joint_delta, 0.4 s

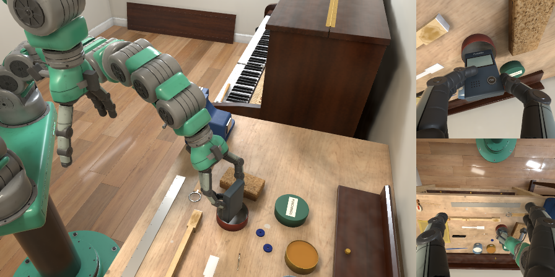R joints 30 -2 1 22 -3 32 -89, 352 -401 297, 0 0 -100, 51 86 0, 126, tips 0 -75 146, 12 74 147, -12 74 147. L joints -14 24 -23 -2 3 26 -93, 630 -448 95, 37 -35 -86, 87 46 19, 46, tips 0 32 145, 12 -21 145, -12 -41 147. Camera 437 -926 682, 21 74 -64, 96 -28 0

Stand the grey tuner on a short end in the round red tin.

L512499491507501489505485t500487497i500500500m500523496
